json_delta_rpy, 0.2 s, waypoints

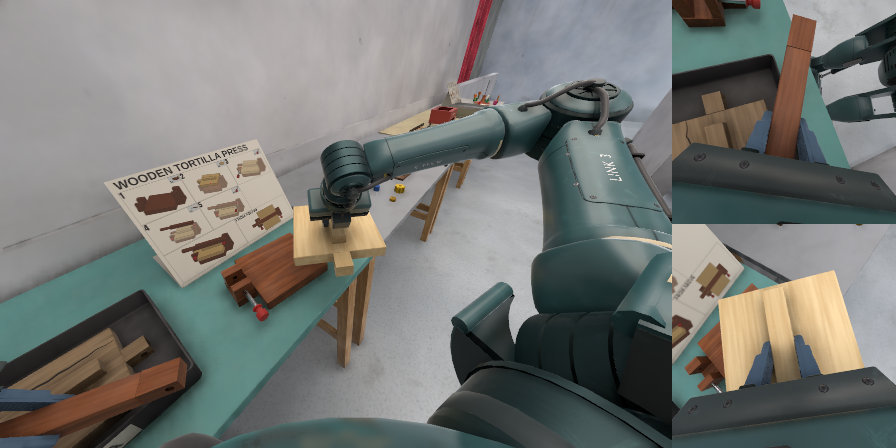R 457 -258 196, 52 -23 -83, -39 -92 1, 30. L 364 227 115, -9 -55 -83, -99 16 0, 34. Base. Head -31 37. Camera 104 -46 493, 68 -42 -60, -52 -85 0

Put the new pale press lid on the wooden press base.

{"right": {"position": {"x": 0.5, "y": 2.6, "z": 1.7}, "rotation": {"roll": 0.0, "pitch": -0.5, "yaw": -1.0}, "grip": 0.17}, "left": {"position": {"x": -0.3, "y": 0.0, "z": 1.0}, "grip": 0.21}}
